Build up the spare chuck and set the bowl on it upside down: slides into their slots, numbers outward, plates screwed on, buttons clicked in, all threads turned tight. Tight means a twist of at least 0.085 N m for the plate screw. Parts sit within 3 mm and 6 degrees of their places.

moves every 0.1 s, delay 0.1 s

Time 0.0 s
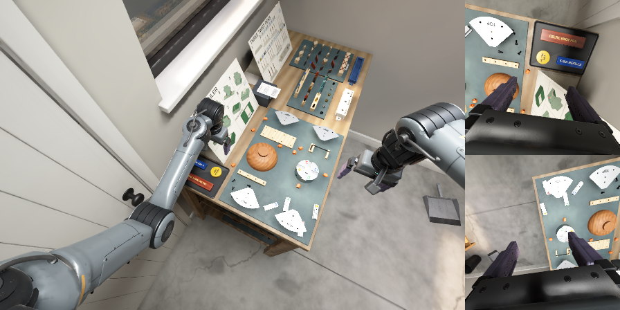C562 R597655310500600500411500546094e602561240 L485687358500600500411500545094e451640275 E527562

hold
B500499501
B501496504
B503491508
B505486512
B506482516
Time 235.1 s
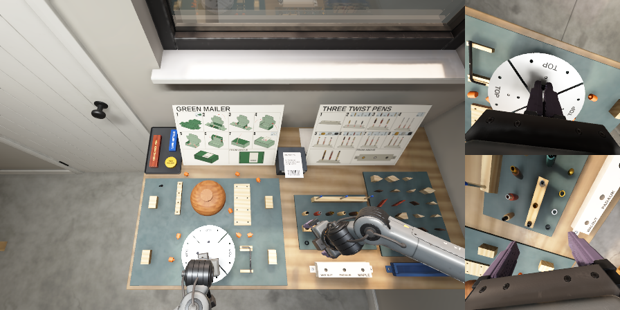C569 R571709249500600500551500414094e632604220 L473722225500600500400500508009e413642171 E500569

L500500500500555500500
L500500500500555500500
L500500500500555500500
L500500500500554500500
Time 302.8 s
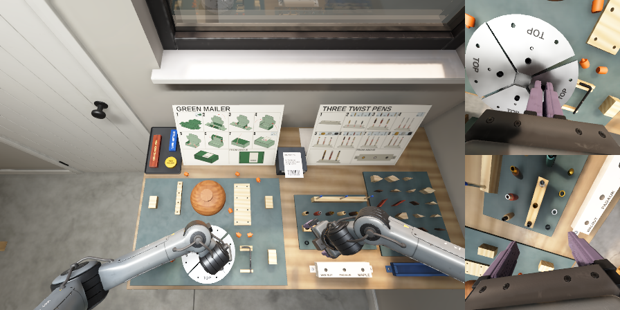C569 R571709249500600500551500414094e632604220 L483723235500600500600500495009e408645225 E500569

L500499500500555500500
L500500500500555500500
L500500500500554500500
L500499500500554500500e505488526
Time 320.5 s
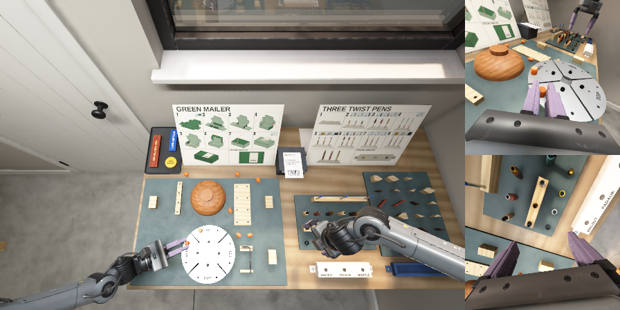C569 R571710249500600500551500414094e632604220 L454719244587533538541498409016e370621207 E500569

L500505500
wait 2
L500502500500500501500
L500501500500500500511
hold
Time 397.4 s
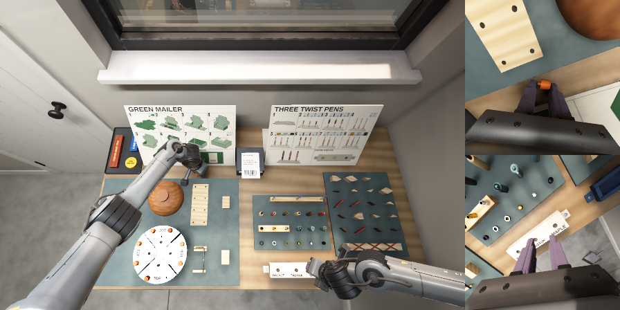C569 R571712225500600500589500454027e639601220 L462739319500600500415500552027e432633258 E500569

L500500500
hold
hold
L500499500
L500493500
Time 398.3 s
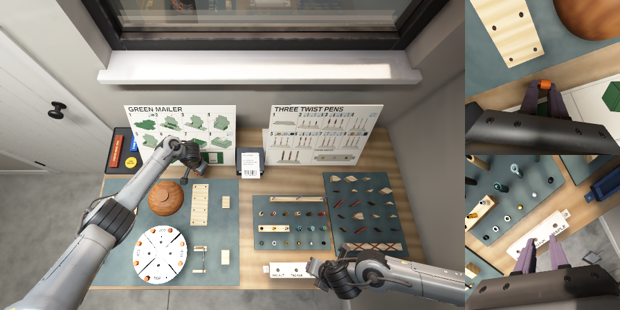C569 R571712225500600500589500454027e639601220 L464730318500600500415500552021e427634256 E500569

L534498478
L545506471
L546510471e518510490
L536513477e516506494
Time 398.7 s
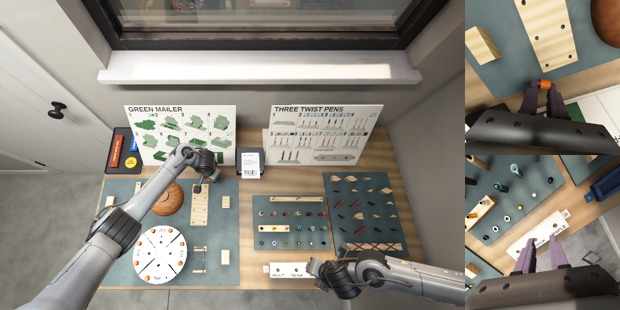C569 R571712225500600500589500454027e639601220 L481732307500600500415500552021e433638251 E500569

L524513485
L511511492500500500500
L503508498
L500504501
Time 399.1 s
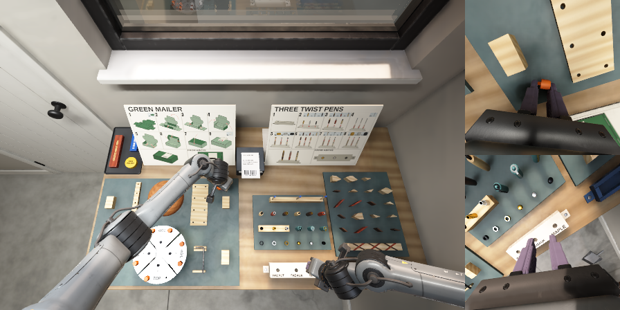C569 R571712225500600500589500454027e639601220 L488736303500600500415500552021e437639250 E500569

hold
hold
L500500500500500500510
L500500500500500500506
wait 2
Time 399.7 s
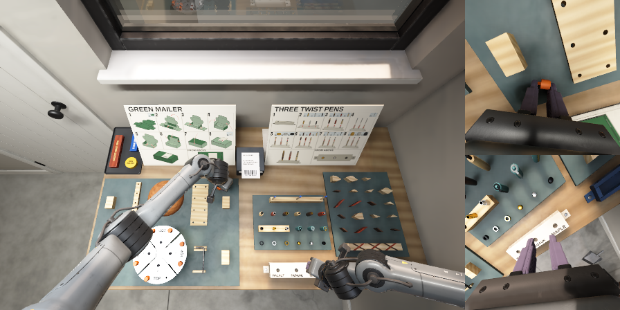C569 R571712225500600500589500454027e639601220 L488737303500600500415500552023e437639250 E500569

hold
hold
L500499500
L500493500
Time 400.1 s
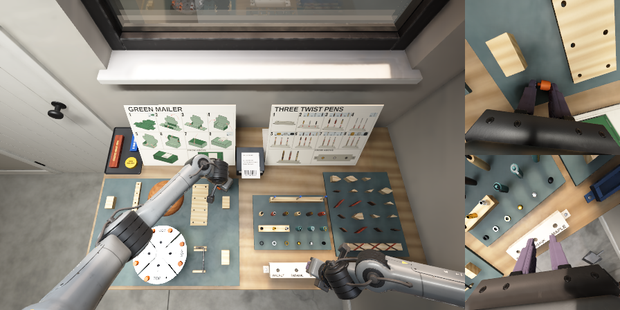C569 R571712225500600500589500454027e639601220 L488737303500600500415500552027e437639250 E500569

L499487500500501500500
L499482500499507499500
L499481499499515497503
L498486500498525495500
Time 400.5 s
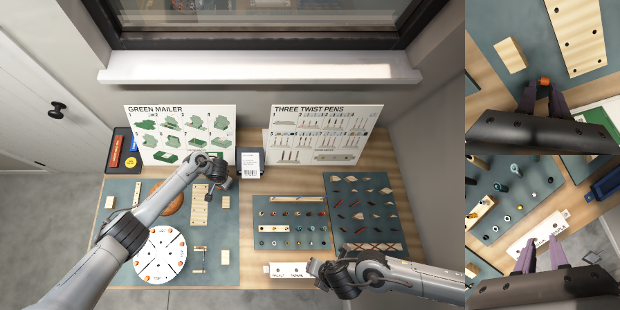C569 R571712225500600500589500454027e639601220 L488729303502600499421502562027e434639250 E500569

L496493499497534493500
L497495499498539491500
L496496498499541489500
L497496499501541489500
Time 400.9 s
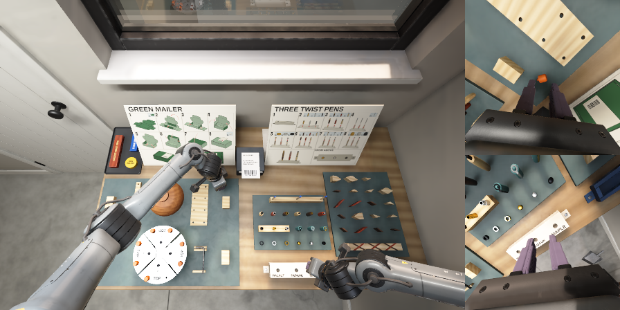C569 R571712225500600500589500454027e639601220 L486727302513599492468511594030e429635255 E500569

L496495499502540488500
L497495499503540487500
L496496499504539487500
L497498499504533489500
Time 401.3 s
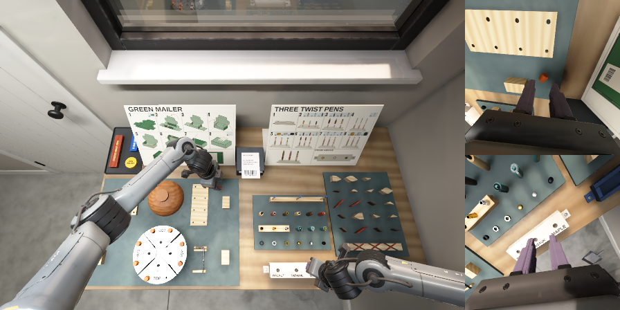C569 R571712225500600500589500454027e639601220 L485725302525596485529507595030e424631259 E500569

L498501499504525491500
L499507499502515494500
L500511500
L501509500500501500500
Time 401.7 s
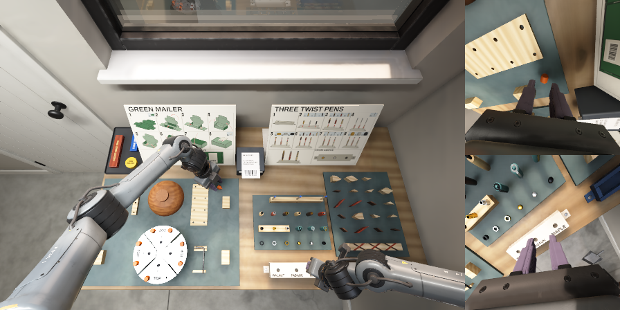C569 R571712225500600500589500454027e639601220 L484727302529594482552500585030e425629261 E500569

hold
hold
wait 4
L499500500
hold
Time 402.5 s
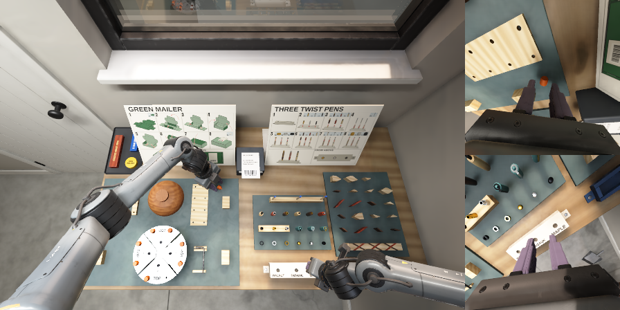C569 R571712225500600500589500454027e639601220 L484728301529594482552500585030e426630261 E500569

hold
hold
L501505502
L501511502501500500500
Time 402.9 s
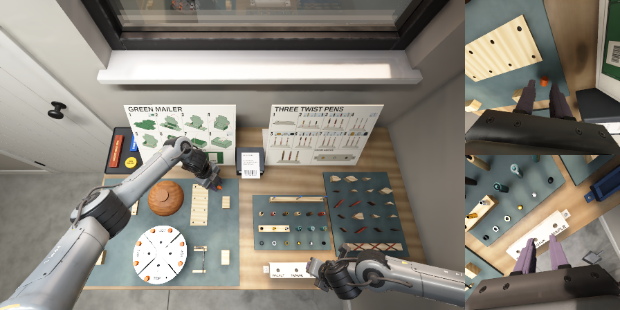C569 R571712225500600500589500454027e639601220 L484729302529594482552500585030e427629261 E500569

L501514502
L500515500
L500512501
L500508500500500500471
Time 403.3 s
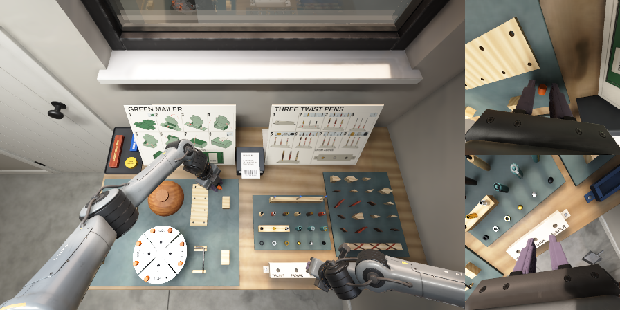C569 R571712225500600500589500454027e639601220 L484735302529594483552500585030e431630262 E500569

L500504500
hold
hold
hold
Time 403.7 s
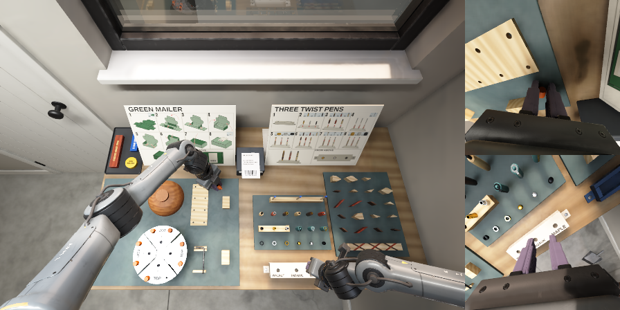C569 R571712225500600500589500454027e639601220 L484736302529594482552500585016e433630262 E500569

hold
L500500499
L500494498501501499500
L499487496502503498500
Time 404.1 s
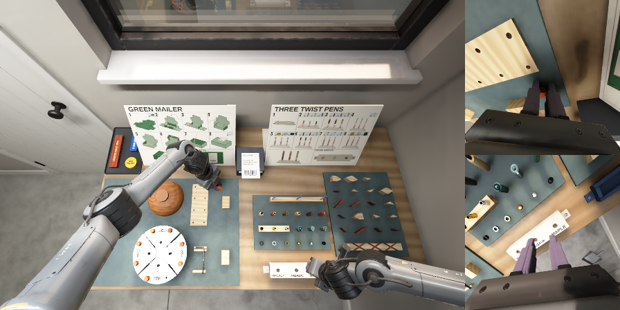C569 R571712225500600500589500454027e639601220 L484735302529594483553499585016e431630261 E500569

L494485489507511496500e464509481
L490485481514519494500e450511470
L485486473520527492500e440505464
L483486468525534491500
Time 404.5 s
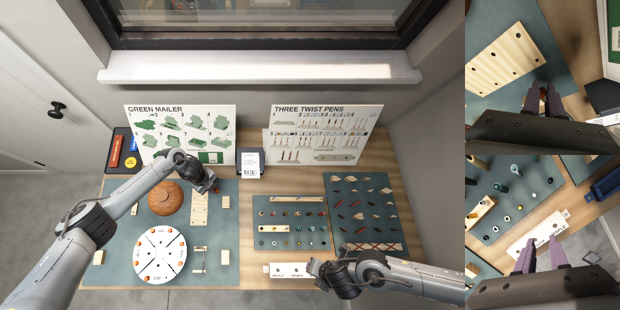C569 R571712225500600500589500454027e639601220 L480728295533594493573479566016e410633250 E500569

L482486463528536492500
L483486461529536494500
L483486462530536496500
L483485463531535498500
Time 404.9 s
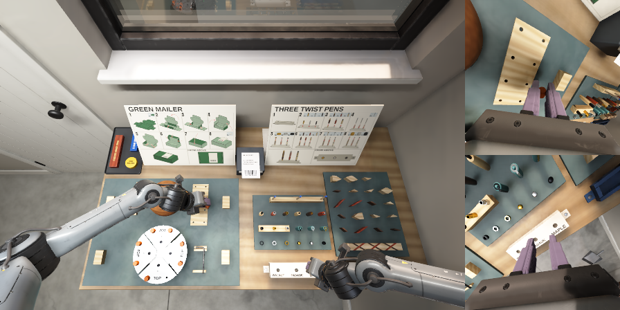C569 R571712225500600500589500454027e639601220 L472722278542590512590457504016e385626233 E500569

L480484459533533500500
L478482454535530500500
L476481451534524500500
L474480450532516499500
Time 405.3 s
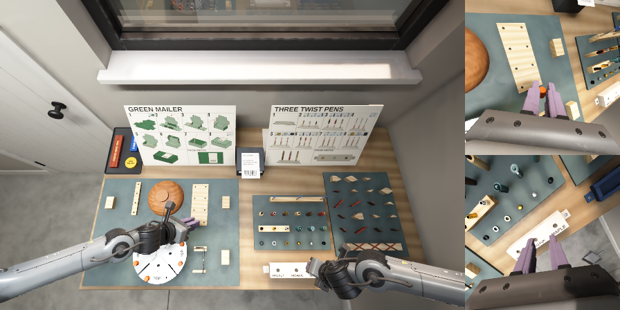C569 R571712225500600500589500454027e639601220 L463714258552578534579471446016e369614216 E500569

L474479450529509497500
L473479449526504495500
L473479449524501494500
L474479449521499492500
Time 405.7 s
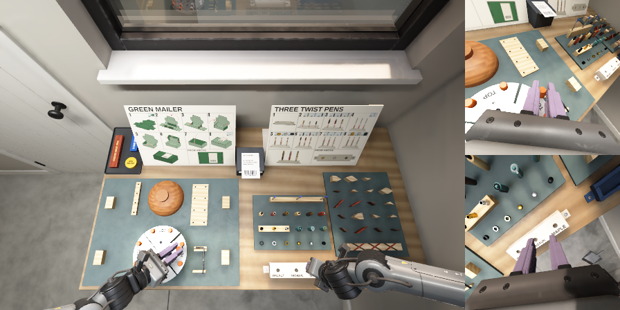C569 R571712225500600500589500454027e639601220 L451705236560557556573491432016e363606201 E500569

L477483454518498492500
L481490462515498493500
L488505472511498495500
L493523481507499496500
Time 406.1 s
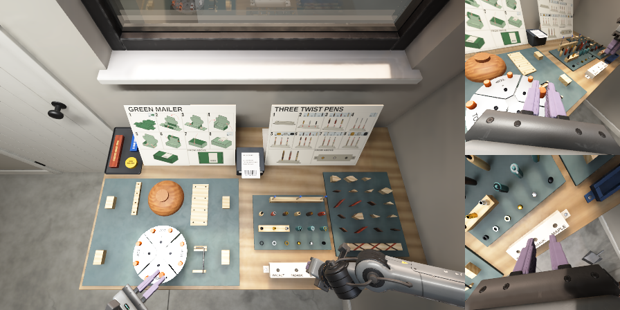C569 R571712225500600500589500454027e639601220 L442701219562538568574499433016e366609191 E500569

L497534491
L499536497
L500530499
L500523500
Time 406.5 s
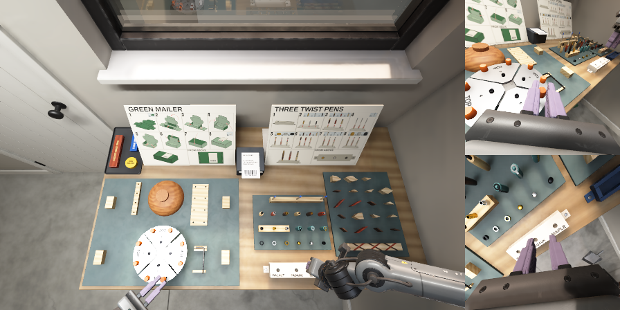C569 R571712225500600500589500454027e639601220 L441715216563534570574500433016e375621186 E500569

L500513500
L500505500
hold
hold
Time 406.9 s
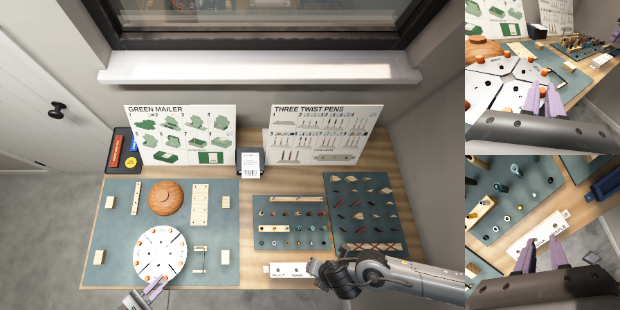C569 R571712225500600500589500454027e639601220 L441718216563535570574500433016e378623185 E500569

L500500500501500500500
L500501500502500500500
L500501500502500501500
L501501500502500501500
hold
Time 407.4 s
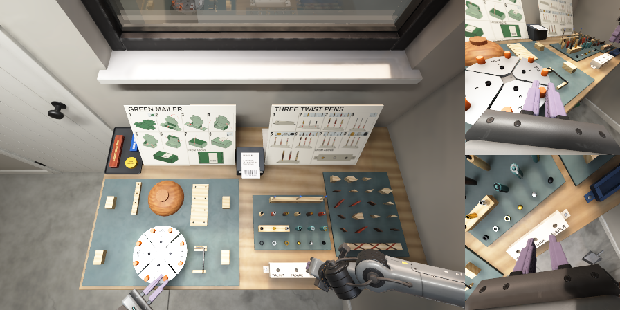C569 R571712225500600500589500454027e639601220 L441718216563533570574502433016e379624184 E500569

L500502500
L500504500
L500505500
L500505500
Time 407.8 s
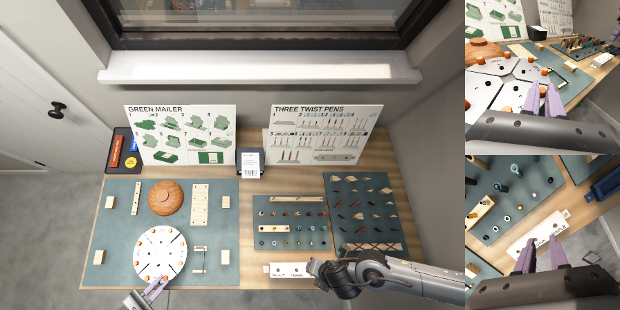C569 R571712225500600500589500454027e639601220 L441719216563532571574503433016e380625183 E500569

L500506500
hold
hold
L500503500499500501500
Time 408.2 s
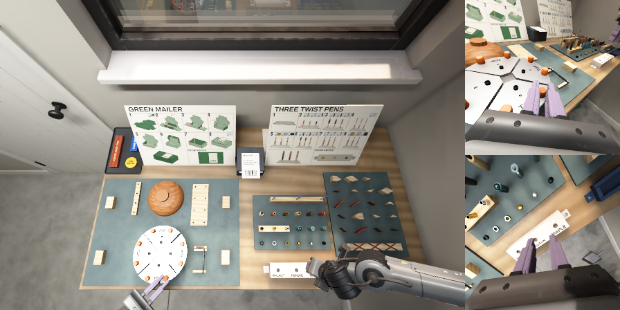C569 R571712225500600500589500454027e639601220 L441719216563531571574503433016e381626183 E500569

L500501500500500500511
hold
L500501500
hold
hold
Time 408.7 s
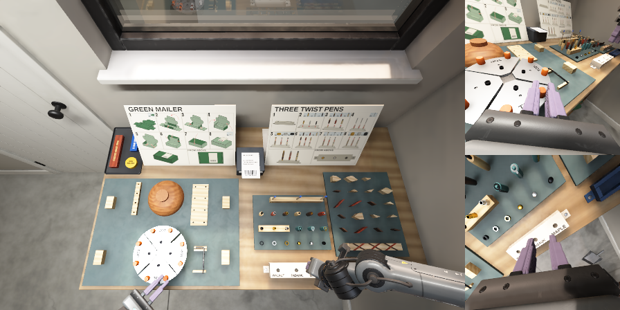C569 R571712225500600500589500454027e639601220 L441719216563531571574503433025e381626183 E500569

hold
L500499500
L500493500
L500485500
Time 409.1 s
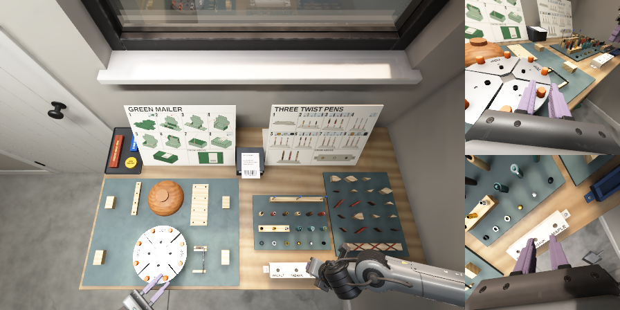C569 R571712225500600500589500454027e639601220 L442718216563531571574503433027e380625183 E500569

L499477501
L498474501498500501473
L494483501490499506500
L490496501480498513500
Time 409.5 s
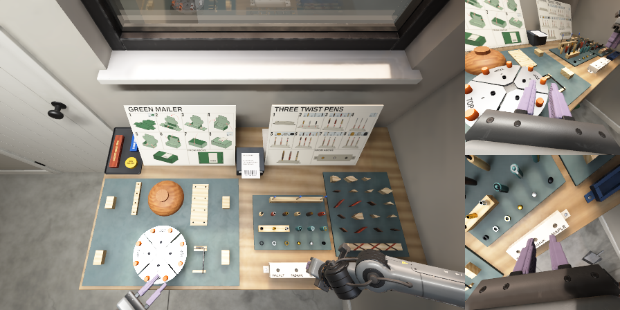C569 R571712225500600500589500454027e639601220 L440709217561539569575501433025e370615188 E500569

L485506502471496519500
L481511500465495523500
L480512498463494525500
L480511497464494525500
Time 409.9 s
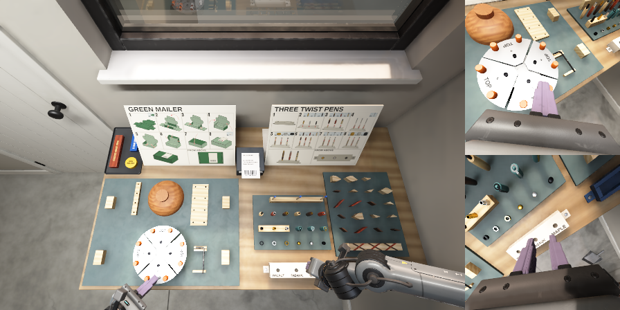C569 R571712225500600500589500454027e639601220 L433713217536583542580495440000e360598197 E500569

L482508498471494522500
L484505499477495518500
L487505498481496515500
L489505500486496512500
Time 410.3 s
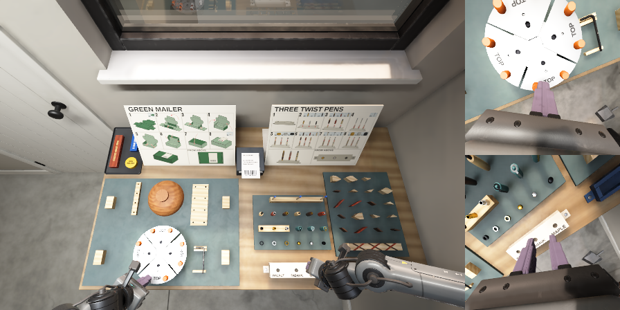C569 R571712225500600500589500454027e639601220 L426716216508599509585498448000e359596204 E500569

L494506500491497508500
L497505500495498504500
L499502500498499502500
hold
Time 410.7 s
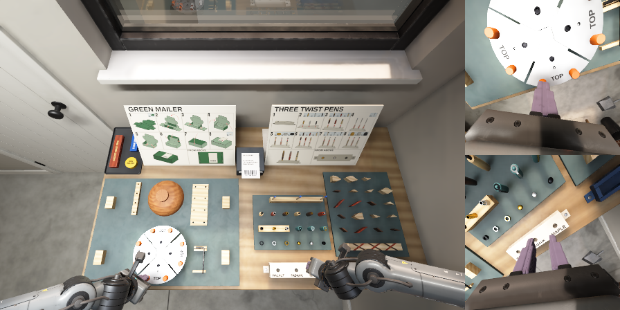C569 R571712225500600500589500454027e639601220 L424717216500600501587500451000e360599206 E500569

hold
L500505500e501503504
L501509500
L501510500
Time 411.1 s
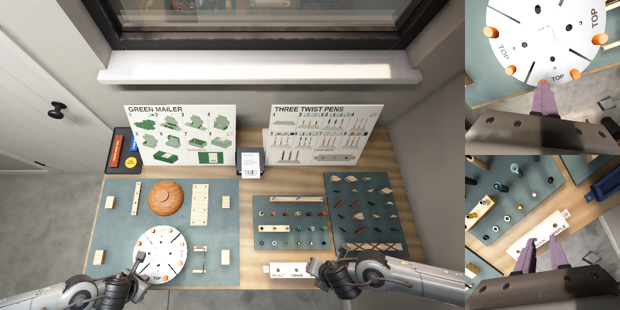C569 R571712225500600500589500454027e639601220 L424719216500600501587501451000e361600207 E500569

L500509499
L500510499
L500512499
hold
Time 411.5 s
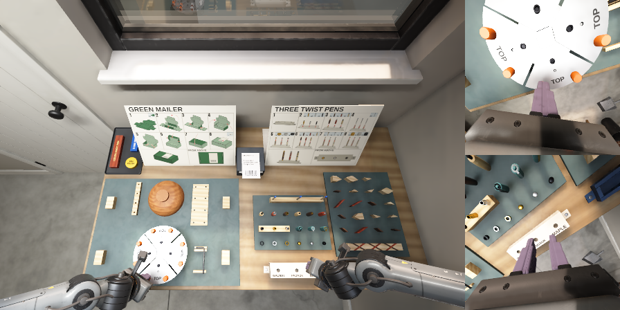C569 R571712225500600500589500454027e639601220 L424720216500600501587500451000e361602207 E500569

hold
L500504499
L500500499
L500499499
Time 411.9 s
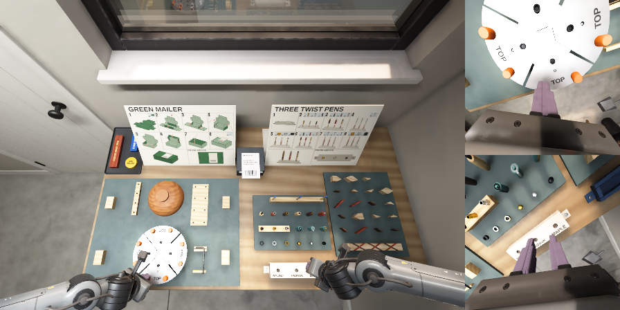C569 R571712225500600500589500454027e639601220 L424720216500600501587500451000e361601207 E500569

hold
hold
L500500500
L499499500
L498495502
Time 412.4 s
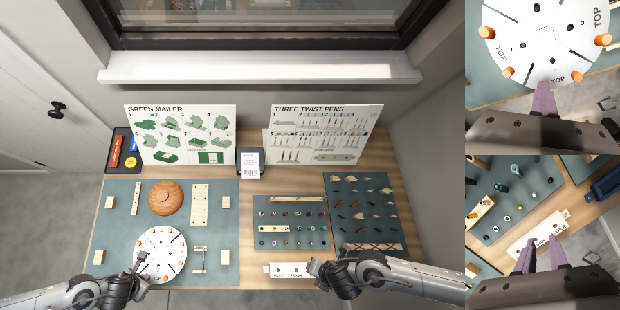C569 R571712225500600500589500454027e639601220 L424720216500600500587500451000e361601207 E500569

L495491506
L484493517
L474498526
L474503526
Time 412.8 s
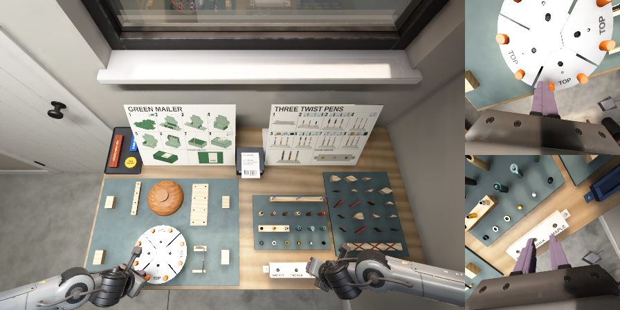C569 R571712225500600500589500454027e639601220 L417717223500600501587501451000e359596209 E500569

L480506519
L490508510
L497509503
L501509500
